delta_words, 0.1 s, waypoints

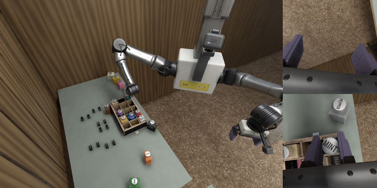R -114 828 869, -32 71 62, 88 -1 47, 30. L 479 627 347, 0 100 0, -97 0 23, 94. Camera 961, 0 70 72, 100 0 0

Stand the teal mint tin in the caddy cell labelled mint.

R down 28 ccw 1 close 30 L right 1
